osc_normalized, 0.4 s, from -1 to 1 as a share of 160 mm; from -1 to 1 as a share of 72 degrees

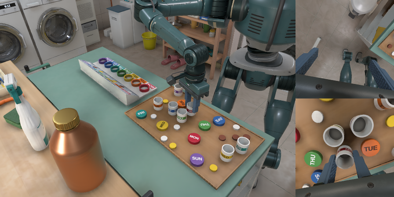R 410 -201 46, 0 0 -100, -57 -82 0, 35. L 446 242 234, 0 0 -100, 0 -100 0, 110. Base. Camera 1046 -31 596, -69 -38 -62, -45 89 -5

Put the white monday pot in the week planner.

[-0.029, -0.121, 0.257, 0.000, -0.001, 0.011, 0.41, 0.000, 0.000, 0.000, 0.000, 0.000, 0.000, -1.00, 0.000, 0.000, 0.000]
